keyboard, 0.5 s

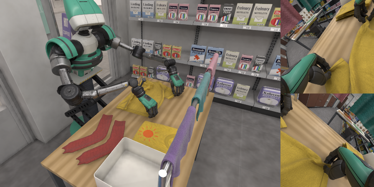R 53 652 776, 1 100 0, 89 -1 -47, 3, tips 16 40 121, 20 57 124, 4 60 125, -12 56 121, -28 58 109. L 234 651 986, -1 100 0, -48 0 88, 2, tips 16 -42 122, 21 -58 124, 4 -59 124, -13 -57 121, -28 -59 109. Base. Camera 666, -1 55 84, 100 2 0

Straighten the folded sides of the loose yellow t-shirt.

R> r8 x3 thumb -1 2 0 index 0 -1 0 middle 0 -2 0 ring 0 -2 0 little 1 -2 0 L> d2 r10 w1 x2 middle 0 0 1 ring 0 1 0
